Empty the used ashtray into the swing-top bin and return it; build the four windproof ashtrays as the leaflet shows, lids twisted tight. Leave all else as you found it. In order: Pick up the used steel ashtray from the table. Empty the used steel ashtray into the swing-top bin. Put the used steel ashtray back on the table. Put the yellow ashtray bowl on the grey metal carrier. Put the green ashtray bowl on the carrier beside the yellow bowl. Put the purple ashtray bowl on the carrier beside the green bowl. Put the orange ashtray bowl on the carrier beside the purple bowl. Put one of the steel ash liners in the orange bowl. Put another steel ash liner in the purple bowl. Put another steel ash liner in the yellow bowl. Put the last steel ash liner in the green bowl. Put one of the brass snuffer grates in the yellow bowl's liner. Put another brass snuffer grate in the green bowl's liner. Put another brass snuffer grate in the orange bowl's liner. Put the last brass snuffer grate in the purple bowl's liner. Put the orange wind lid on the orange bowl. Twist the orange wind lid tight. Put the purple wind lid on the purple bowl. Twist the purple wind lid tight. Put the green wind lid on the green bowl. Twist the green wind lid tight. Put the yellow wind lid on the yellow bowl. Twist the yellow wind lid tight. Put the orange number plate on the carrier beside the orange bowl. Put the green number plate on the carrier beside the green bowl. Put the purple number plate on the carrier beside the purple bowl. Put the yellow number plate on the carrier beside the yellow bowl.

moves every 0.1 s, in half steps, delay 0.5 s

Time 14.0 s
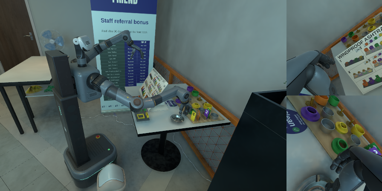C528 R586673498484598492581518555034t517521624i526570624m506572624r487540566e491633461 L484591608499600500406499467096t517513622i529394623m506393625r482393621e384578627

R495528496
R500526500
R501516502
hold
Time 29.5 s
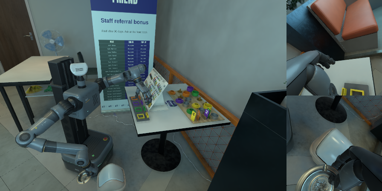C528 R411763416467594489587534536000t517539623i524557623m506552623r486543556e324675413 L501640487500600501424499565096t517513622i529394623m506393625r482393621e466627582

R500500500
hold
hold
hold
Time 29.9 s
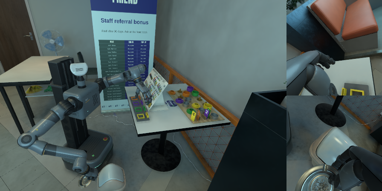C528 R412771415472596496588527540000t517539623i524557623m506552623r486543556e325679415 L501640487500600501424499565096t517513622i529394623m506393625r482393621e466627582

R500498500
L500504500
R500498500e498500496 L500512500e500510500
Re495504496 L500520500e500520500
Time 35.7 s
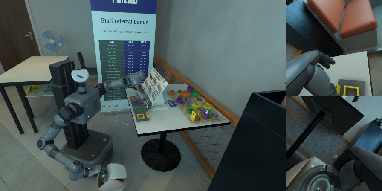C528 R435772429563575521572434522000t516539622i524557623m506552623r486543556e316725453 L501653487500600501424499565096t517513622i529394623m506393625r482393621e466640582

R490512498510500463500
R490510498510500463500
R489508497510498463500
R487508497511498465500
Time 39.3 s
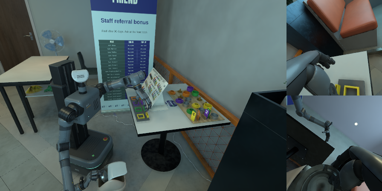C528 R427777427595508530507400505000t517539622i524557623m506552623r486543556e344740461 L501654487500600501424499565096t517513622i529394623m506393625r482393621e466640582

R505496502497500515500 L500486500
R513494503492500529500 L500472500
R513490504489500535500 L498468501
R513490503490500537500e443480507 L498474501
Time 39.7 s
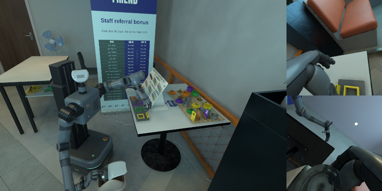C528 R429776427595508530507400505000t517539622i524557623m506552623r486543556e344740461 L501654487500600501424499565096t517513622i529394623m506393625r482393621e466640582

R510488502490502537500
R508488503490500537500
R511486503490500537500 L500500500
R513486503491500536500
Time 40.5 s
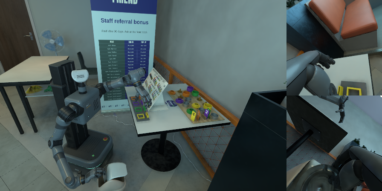C528 R432775428583550527547413516000t517539622i524557623m506552623r486543556e328735464 L500647487500600501424499565096t517513622i529394623m506393625r482393621e465637581

R513484503490502534500
R513484503490500534500
R514484502491500536500
R515484503491500536500
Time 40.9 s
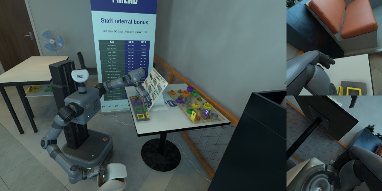C528 R435772429566572523568430522000t517539622i524557623m506552623r486543556e319728458 L500647487500600501424499565096t517513622i529394623m506393625r482393621e465637580

R516486505489502535500
R515488503489502535500
R516488501490502532500
R516490501491502531500
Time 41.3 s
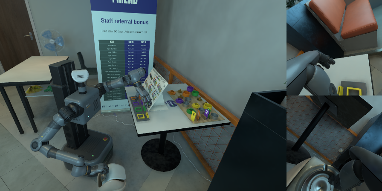C528 R437770430545588517584452526000t517539622i524557623m506552623r486543556e315718442 L500647487500600501424499565096t517513622i529394623m506393625r482393621e465637580

R513488503491502531500
R507484501491500531500
R494484496492500529500
R478488493493500526500
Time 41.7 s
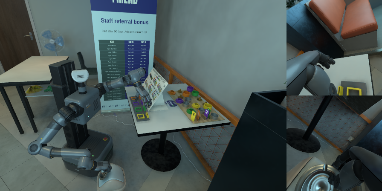C528 R439767431520597510593478529000t517539622i524557623m506552623r486543556e320712430 L500647487500600501424499565096t517513622i529394623m506393625r482393621e465637580

R461496491494500523500
R448498486494500519500
R440486484497500515500
R435468484497500513500
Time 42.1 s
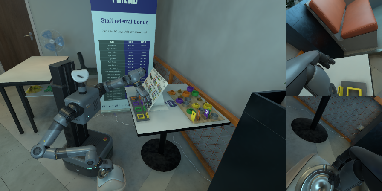C528 R441765431497600504596502529000t517539622i524557623m506552623r486543556e330712423 L500647487500600501424499565096t517513622i529394623m506393625r482393621e465637580

R426456482497500513500
R419454478497500513500
R429460480497500513500
R446470487498500510500
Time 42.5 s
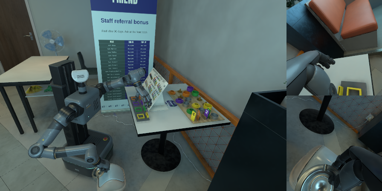C528 R431764428481598499594519529000t517539622i524557623m506552623r486543556e330707419 L500647487500600501424499565096t517513622i529394623m506393625r482393621e465637580

R471482492
R490494498499500503500
R500500500
hold
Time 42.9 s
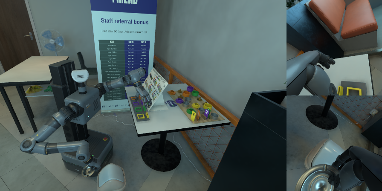C528 R414755423473596497592527528000t517539622i524557623m506552623r486543556e318698421 L500647487500600501424499565096t517513622i529394623m506393625r482393621e465637580

hold
hold
Rt500514495i500496499
hold
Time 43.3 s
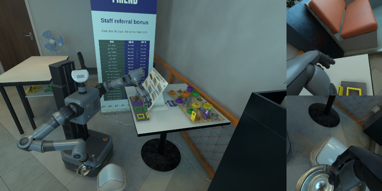C528 R409752422470595496591530527000t517539622i524557623m506552623r486543556e313695423 L500647487500600501424499565096t517513622i529394623m506393625r482393621e465637580

R500496500 L501496502
R500488500e500492500 L501488502e500488500
R498480501e500480500 L500480500e500478500
R500470500e500470500 L498470501e501470502
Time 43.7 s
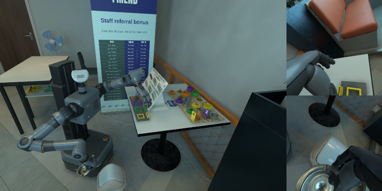C528 R409752422469595496591531527000t517539622i524557623m506552623r486543556e314695423 L500647487500600501424499565096t517513622i529394623m506393625r482393621e465637580

R500462500e500464500 L498462501e500464500
R500454500e500460500 L500454500e499458498
R500450500e500458500 L500452500e498456496
R500456500e500458500 L500456500e499458498
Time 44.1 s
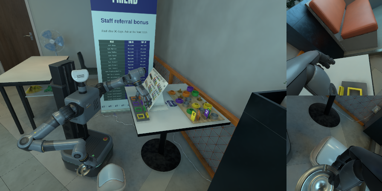C528 R409751422469595496591531527000t517539622i524557623m506552623r486543556e314694423 L501646487500600501424499565096t517513622i529394623m506393625r482393621e465637580

R500458500e500460500 L500458500e499458498
R500462500e500460500 L500460500e500460500
R500460500e500460500 L500460500e500460500
R500458500e500460500 L500460500e500460500
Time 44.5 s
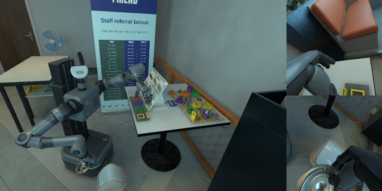C528 R409741422469595496591531527000t517539622i524557623m506552623r486543556e314687423 L501637487500600501424499565096t517513622i529394623m506393625r482393621e465629580

R500460500e500460500 L500460500e500460500
R500458500e500460500 L500458500e500460500
R500460500e500460500 L500460500e500460500
R500462500e500460500 L500462500e501460502
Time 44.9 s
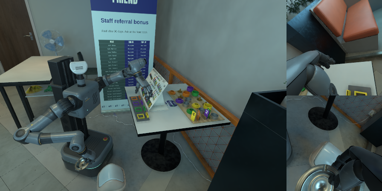C528 R409732422469595496591531527000t517539622i524557623m506552623r486543556e314678423 L501627487500600501424499565096t517513622i529394623m506393625r482393621e465620580

R500460500e500458500 L498460501e501460502
R500456500e500456500 L498456501e500458500
R500454500e500456500 L500456500e500456500
R500456500e500456500 L500456500e500456500
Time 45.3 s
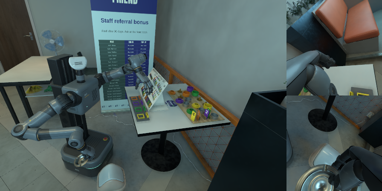C528 R409724422469595496591531527000t517539622i524557623m506552623r486543556e314669423 L501620487500600501424499565096t517513622i529394623m506393625r482393621e465611580

R501458502e500456500 L500458500e500456500
R500456500e500456500 L500456500e500456500
R500454500e500456500 L500454500e500456500
R500456500e500456500 L500456500e500456500
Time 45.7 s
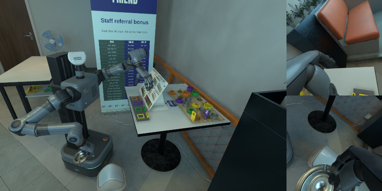C528 R409714422469595496591531527000t517539622i524557623m506552623r486543556e314660423 L500609487500600501424499565096t517513622i529394623m506393625r482393621e465602580

R500456500e500456500 L500458500e500458500
R500456500e500456500 L501456502e500458500
R500458500e500456500 L498458501e500458500
R498462501e500456500 L498462501e501458502
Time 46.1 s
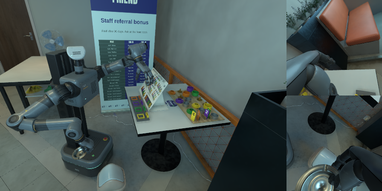C528 R409704422469595496591531527000t517539622i524557623m506552623r486543556e314650423 L501600487500600501424499565096t517513622i529394623m506393625r482393621e465592580

R500470500e500458500 L500470500e503462505
R500480500e502472499 L500480500e502474504
R501490502 L501492502
L501498502
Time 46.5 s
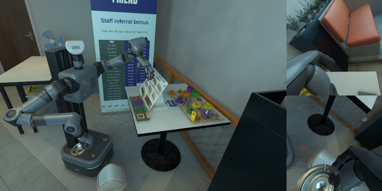C528 R409695422469595496591531527000t517539622i524557623m506552623r486543556e314641423 L501590487500600501424499565096t517513622i529394623m506393625r482393621e465583580

R500496500
hold
hold
R503496496
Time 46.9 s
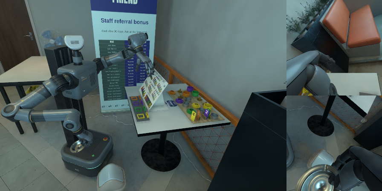C528 R409690422469595496591531527000t517539622i524557623m506552623r486543556e314632423 L500585487500600500424500565096t517513622i529394623m506393625r482393621e465575581

R514486479499500503500
R527472457497502504500
R540462437497506504500
R548454426497506504500
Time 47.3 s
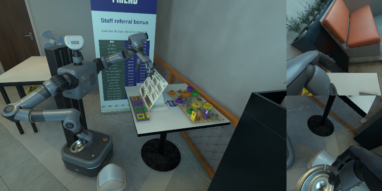C528 R409689422469595496591531527000t517539622i524557623m506552623r486543556e314633423 L500585487500600501424499565096t517513622i529394623m506393625r482393621e465575581

R550450423498506505500
R550450423496506506500
R548452423496506505500
R548452423496504505500
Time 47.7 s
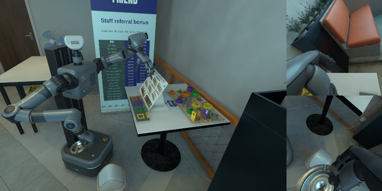C528 R413685416467594496591533526000t517539622i524557623m506552623r486543556e317632420 L500585487500600501424499565096t517513622i529394623m506393625r482393621e465575581

R548452423496504505500
R548452422496506505500
R548452422496506505500
R548450423496506505500
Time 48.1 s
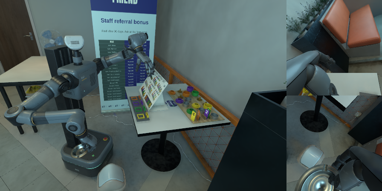C528 R422677401464593496590536522000t517539622i524557623m506552623r486543556e331628410 L500585487500600501424499565096t517513622i529394623m506393625r482393621e465575581

R548452423496506505500
R546454427497506504500
R538462442496504502500
R528472459496502502500
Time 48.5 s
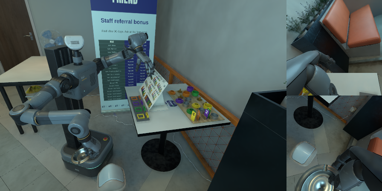C528 R434665382459591495589541517000t517539622i524557623m506552623r486543556e345620404 L500585487500600501424499565096t517513622i529394623m506393625r482393621e465575581

R514486479
hold
R500500500
hold
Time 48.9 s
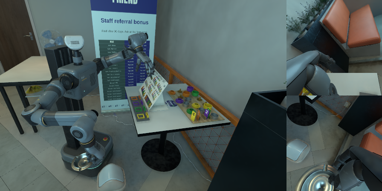C528 R444656366456589495589545513000t517539622i524557623m506552623r486543556e363617401 L501585487500600501424499565096t517513622i529394623m506393625r482393621e465575581

B500500501
B499500508
R500498500 B496500522
R501498502 B493500539
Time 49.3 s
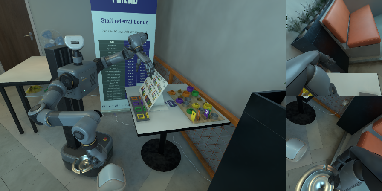C528 R446653362455589494588546512000t517539622i524557623m506552623r486543556e371617401 L500585487500600501424499565096t517513622i529394623m506393625r482393621e465575581

R503496505 L501498506 B491500553
L502498508 B490499563
R502498504 B488499570
R501498502 B487499573
L496498502 B488499571
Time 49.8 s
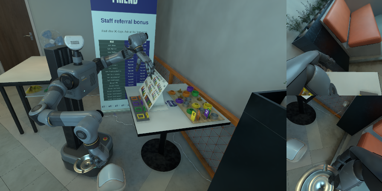C528 R450654363455589493588545514000t517539622i524557623m506552623r486543556e374617402 L501585490500600501423499563096t517513622i529394623m506393625r482393621e463575583

R498498501 B489499567
L500500500 B490499560
B491499549
R499500498 L500500496 B493500535
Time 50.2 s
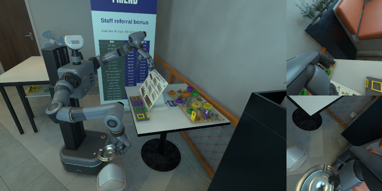C528 R475653384457589485584545529000t517539622i524557623m506552623r486543556e393617407 L502585518499600501412499548096t517513622i529394623m506393625r482393621e448575602

R498500496 B496500519
R497500495 B501500508
R499502494 L502500495 B511500510
B525500523
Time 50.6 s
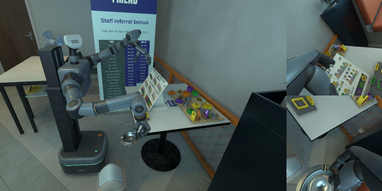C528 R498653411461589476576546546000t517539622i524557623m506552623r486543556e413617417 L497584548499600500404499529096t517513622i529394623m506393625r482393621e427575619

R507502505 L507504505 B539501539
B549502551
R507500510 L506506512 B556503556
B558503557
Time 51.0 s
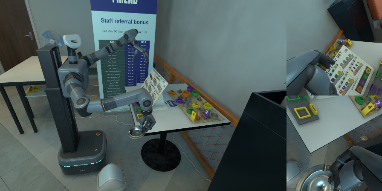C528 R504653422463589473573546551000t517539622i524557623m506552623r486543556e419617422 L493584558500600500403500523096t517513622i529394623m506393625r482393621e419575624

R498498501 B557503554
B552503549
R497498499 B543502540
L497498499 B531501528
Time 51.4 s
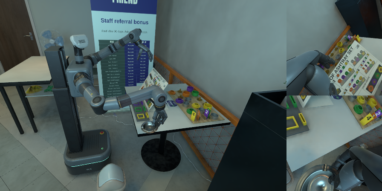C528 R529653440466589471568545558000t517539622i524557623m506552623r486543556e444617432 L505584574500600501401499513096t517513622i529394623m506393625r482393621e424575634

B517501514
R493494490 L492492488
R493496490 L493494490
hold
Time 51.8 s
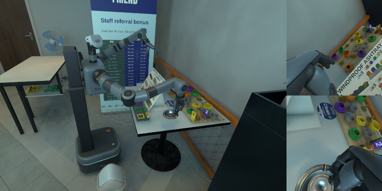C528 R562653474470589466558546567000t517539622i524557623m506552623r486543556e483617456 L519585603499600500400499498096t517513622i529394623m506393625r482393621e430575651

hold
hold
hold
hold
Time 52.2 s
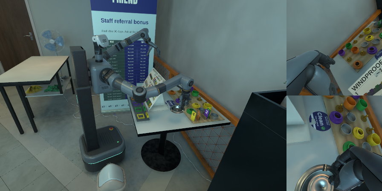C528 R577653493473589463553546571000t517539622i524557623m506552623r486543556e496617466 L524585619499600500400499491096t517513622i529394623m506393625r482393621e432575658

hold
hold
hold
R499506498500516500500 B500500500
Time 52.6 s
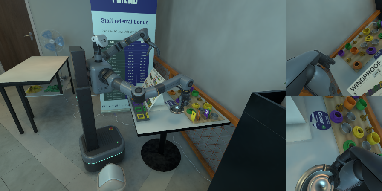C528 R576653491473589463553545571000t517539622i524557623m506552623r486543556e495617465 L524585618499600500400499491096t517513622i529394623m506393625r482393621e432575657

R497512495500530500500
R500524496500534500500
R504534498500532500500
R506548504500522500500
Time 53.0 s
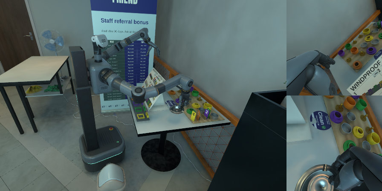C528 R576653491473589464553545571000t517539622i524557623m506552623r486543556e495617465 L524585617499600500400499491096t517513622i529394623m506393625r482393621e432575657

R508558507500510500500
R511558508
R511550508
R512538510504500494500
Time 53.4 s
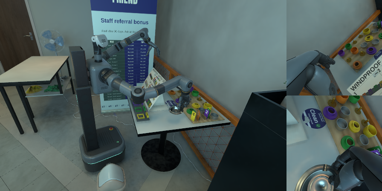C528 R576656491467589469565545561000t517539622i524557623m506552623r486543556e494618464 L524585617499600500400499491096t517513622i529394623m506393625r482393621e432575657

R513526512506500490500
R511518508509498486500
R510516506511498486500
R506516504511500486500
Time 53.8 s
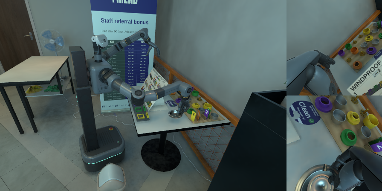C528 R577668492463589473571546554000t517539622i524557623m506552623r486543556e494623466 L524585618499600500400499491096t517513622i529394623m506393625r482393621e432575657

R504514503511500486500
R501512502511500486500
R500510500510500488500t501510496m500493496
R500508500508500489500t500504499i500497499m500498499
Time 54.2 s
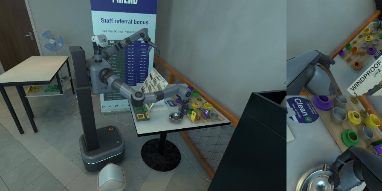C528 R580674494468591476573541555000t517539622i524557623m506552623r486543556e493626466 L524585618499600500400499491096t517513622i529394623m506393625r482393621e432575657

R500506500507500492500t500499500i500499500m500501500
R501504502505500493500i500500499
R504502503t500499499i500501499m500502500
R505500504t500499500i500501500m500503500
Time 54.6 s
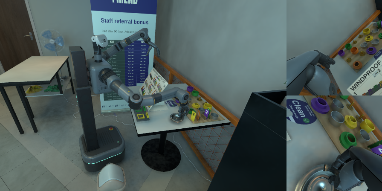C528 R582677495479596484577526558000t516539622i525559624m506551623r486543556e489628462 L524585618499600500400499491096t517513622i529394623m506393625r482393621e432575657

R507498505502500499500t500495500i500505500m500508500r500499502
Rt501487501i501513501m500516501r500499505
Rt501486501i501514501m500516501r500499505
Rt501490501i501509501r500499505
